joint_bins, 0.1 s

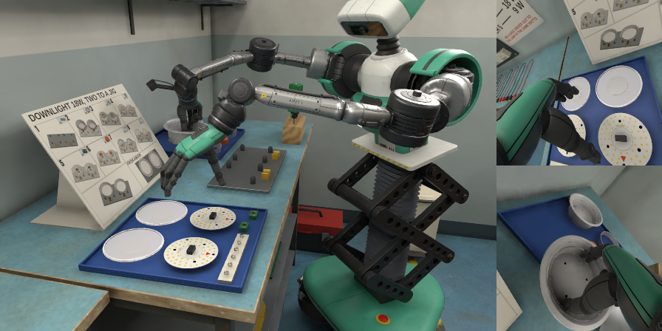R joints 117 26 -116 58 -95 107 -45, 630 -305 880, 1 0 -100, -32 -95 0, 83, tips 18 12 126, 22 111 122, 4 110 125, -10 40 66, -21 39 59. L joints 98 33 -76 67 65 -65 28, 727 173 900, -1 0 -100, -99 13 1, 96, tips 15 12 123, 21 -106 124, 4 -106 125, -13 -107 122, -28 -104 102. Torso joints 160. Base. Camera 906 897 1229, -36 -86 -36, -92 38 0

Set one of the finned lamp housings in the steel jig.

125 123 131 120 134 135 140 255 128 128 128 128 128 128 128 128 128 128 128 128 128 128 128 128 128 128 128 128 128 128 255 128 128 128 128 128 128 128 128 128 128 128 128 128 128 128 128 128 128 128
